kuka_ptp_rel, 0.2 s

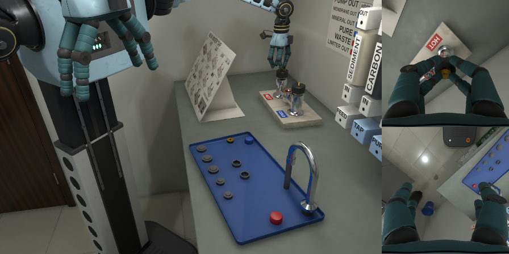R joints -21 134 47 119 -47 83 143, 365 -188 444, 0 0 -100, 0 100 0, 112, tips 19 -66 131, 19 66 131, -19 66 131, -19 -66 131. L joints 63 99 -91 66 -73 66 49, 268 700 168, 1 0 -100, 7 100 0, 11, tips 19 14 131, 19 -14 131, -19 -13 131, -19 14 131. Torso joints 827. Base. Camera 717 -435 586, -56 66 -51, 79 61 -7

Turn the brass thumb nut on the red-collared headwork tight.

L: PTP_REL {A1 -0.51, A2 -1.73, A3 0.68, A4 -3.22, A5 0.55, A6 0.68, A7 -23.45}
L: GRIP(11.6)
L: SET_middle({middle_x 0.0, middle_y -1.0, middle_z 0.1})
